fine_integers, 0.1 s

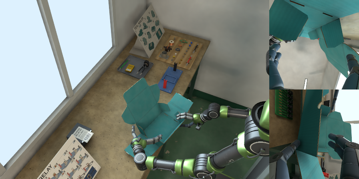R 448 -114 861, 87 36 -34, 32 12 94, 77, tips 0 -48 146, 12 46 147, -12 46 147. L 591 87 912, 2 -98 -21, 100 4 -9, 126, tips 0 93 134, 12 -92 135, -12 -91 135. Base. Camera 249 864 2243, 32 -58 -75, -88 -48 0
44758,-11386,86089,12058,17864,12621,7688,0,-4763,14567,1152,4649,14681,-1151,4622,14678,59112,8739,91182,12945,14419,-11533,12610,0,9292,13366,1152,-9198,13500,-1151,-9147,13495,0,0,0

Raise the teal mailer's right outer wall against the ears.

46899,-12429,86140,11461,18504,13057,7711,0,-4757,14572,1151,4640,14689,-1151,4625,14633,59071,8749,91214,12953,14428,-11527,12610,0,9297,13359,1151,-9207,13490,-1152,-9156,13484,-8,-2,-1
